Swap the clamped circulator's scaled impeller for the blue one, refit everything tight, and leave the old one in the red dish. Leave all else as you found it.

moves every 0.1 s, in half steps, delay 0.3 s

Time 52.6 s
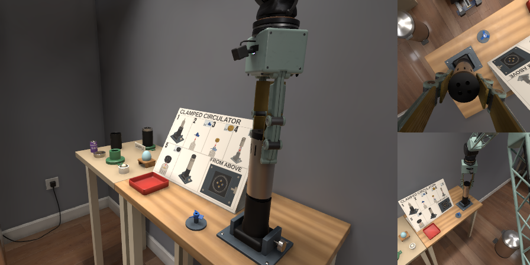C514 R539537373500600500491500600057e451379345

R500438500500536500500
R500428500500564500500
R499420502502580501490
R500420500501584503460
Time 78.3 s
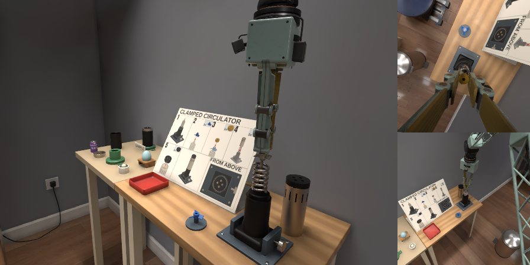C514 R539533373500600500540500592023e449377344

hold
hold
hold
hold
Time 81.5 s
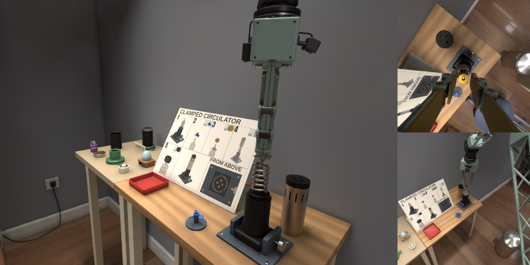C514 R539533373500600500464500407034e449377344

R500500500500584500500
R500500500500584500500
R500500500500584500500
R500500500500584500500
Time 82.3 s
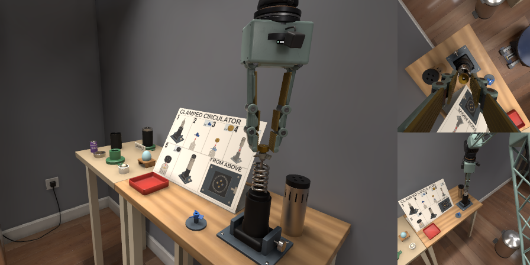C514 R539533373500600500400500504034e449377345

R500498500500584500500
R502500501500584500500
R500500500500568500500
R500500500500536500500
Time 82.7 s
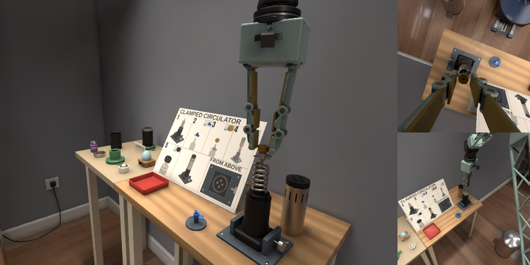C514 R539533373500600500421500561034e449377344

hold
hold
R500500500500498500466
hold
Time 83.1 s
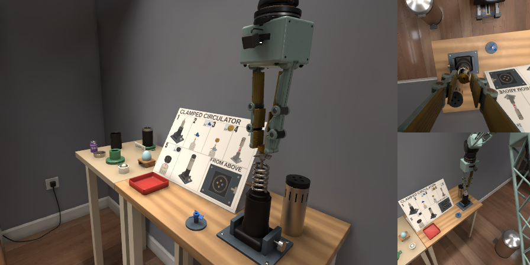C514 R539533373500600500451500587034e449377344

hold
hold
hold
hold
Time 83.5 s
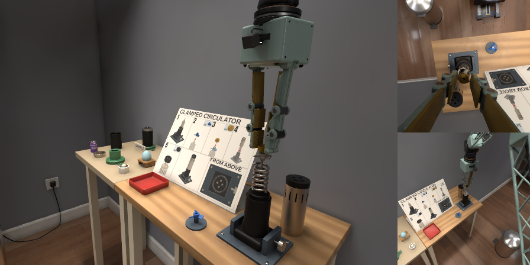C514 R539533373500600500450500587033e449377344

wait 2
R500500500500466500500
R500500500500432500500
R500500500500416500500
R500500500500416500500
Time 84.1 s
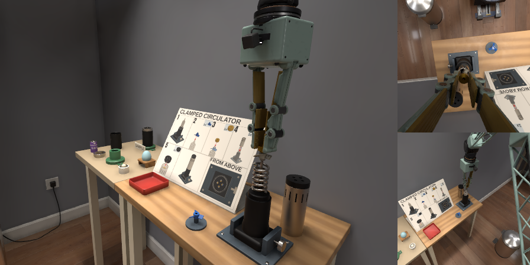C514 R539533373500600500450500587024e449377345

R500500500500416500500
R500500500500416500500
R500500500500416500500
R500500500500416500500
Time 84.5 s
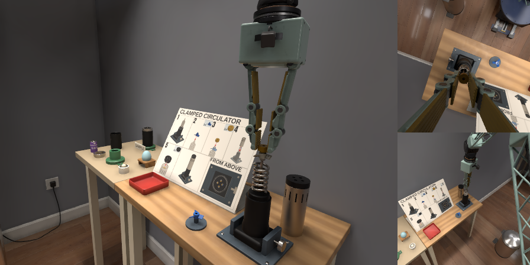C514 R539533373500600500412500548024e449377345

R500500500500416500500
R500500500500416500500
R500500500500416500500
R500500500500416500500
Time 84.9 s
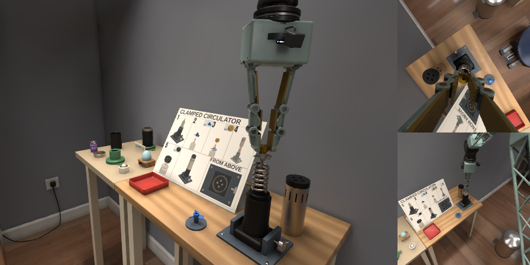C514 R539533373500600500401500488024e449377344

R500500500500416500500
R500500500500416500500
R500500500500416500500
R500500500500416500500
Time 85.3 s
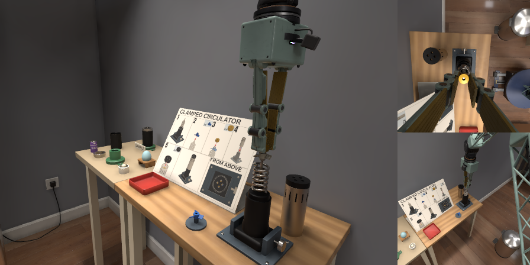C514 R539533373500600500426500432024e449377344

R500500500500416500500
R500500500500416500500
R500500500500416500500
R500500500500416500500
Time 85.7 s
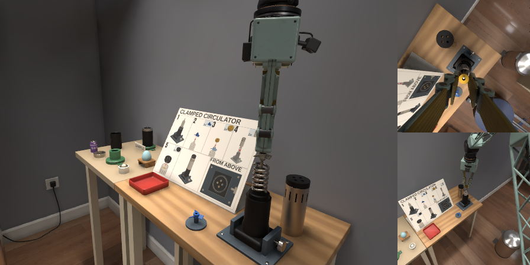C514 R539533373500600500479500402024e449377344

R500500500500416500500
R500500500500416500500
R500500500500416500500
R500500500500416500500
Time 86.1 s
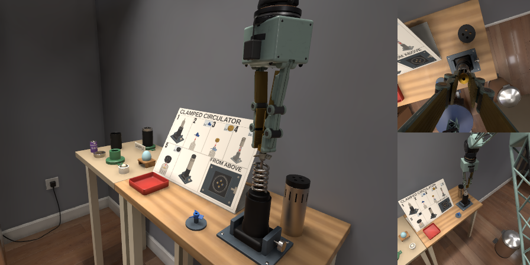C514 R539533373500600500540500408024e449377344

R500500500500416500500
R500500500500416500500
R500500500500416500500
R500500500500416500500
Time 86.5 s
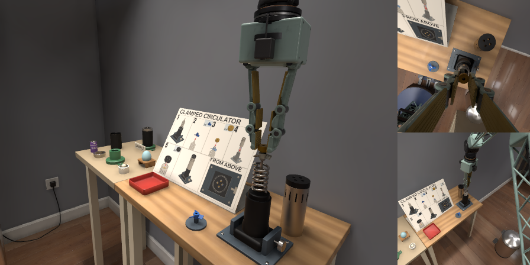C514 R539532373500600500586500448024e449377344

R500500500500416500500
R500500500500416500500
R500500500500416500500
R500500500500416500500
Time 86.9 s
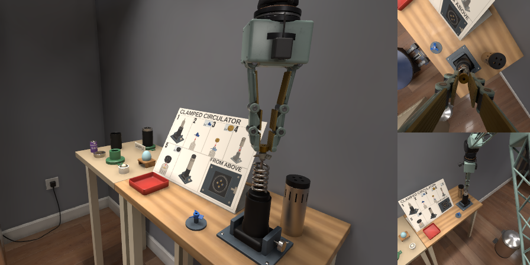C514 R539532373500600500600500500024e449377344

R500500500500416500500
R500500500500416500500
R500500500500416500500
R500500500500416500500
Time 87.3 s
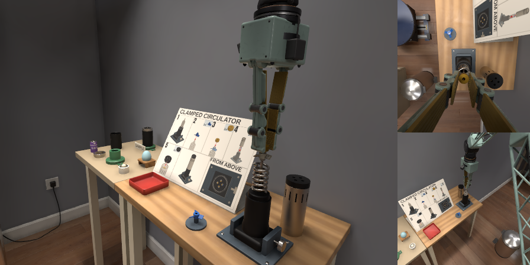C514 R539532373500600500577500564024e449377344

R500500500500416500500
R500500500500426500510
R500500500500458500509
R500500500500486500500
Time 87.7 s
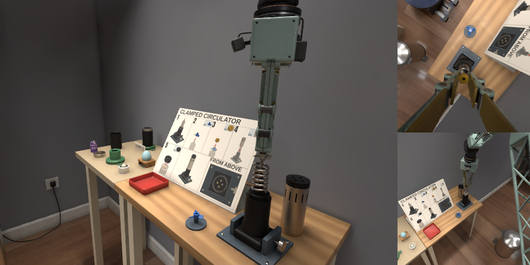C514 R539532373500600500525500597024e449377344

hold
hold
hold
R500500500500510500500
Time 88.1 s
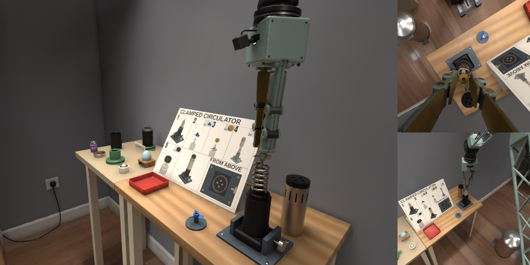C514 R539532373500600500490500600033e449377344

R500500500500540500500
R500500500500568500500
R500500500500582500500
R500500500500584500500
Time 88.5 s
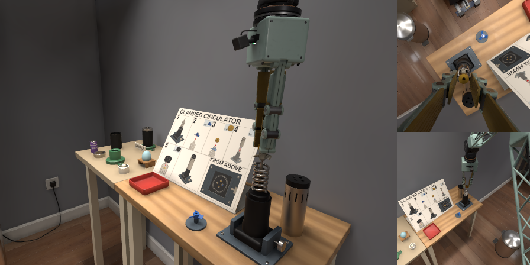C514 R539532373500600500496500600033e449377344

R500500500500582500500
R500500500500582500500
R500500500500582500500
R500498500500582500500
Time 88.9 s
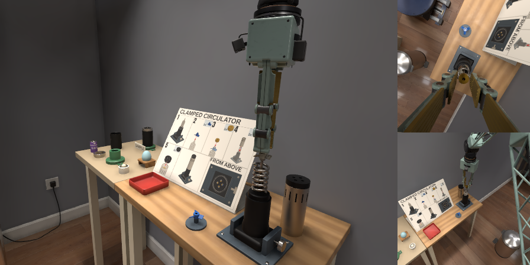C514 R539532373500600500553500585033e449377344

R500498500500582500500
R500500500500582500500
R500502500500582500500
R500500500500580500500
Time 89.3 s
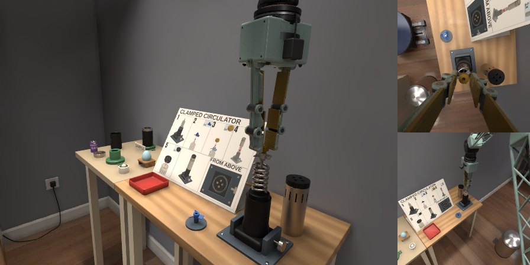C514 R539532373500600500592500540033e449377344

R500500500500580500500
R500500500500580500467
R500500500500556500500
hold
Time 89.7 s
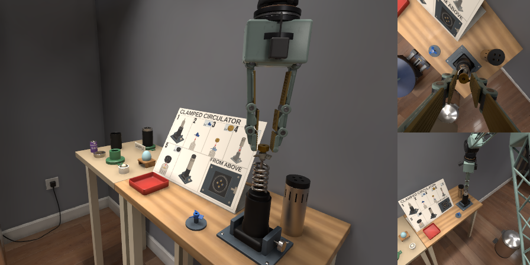C514 R539532373500600500598500482033e449377344

hold
R500500500500500500500
hold
R500500500500498500500
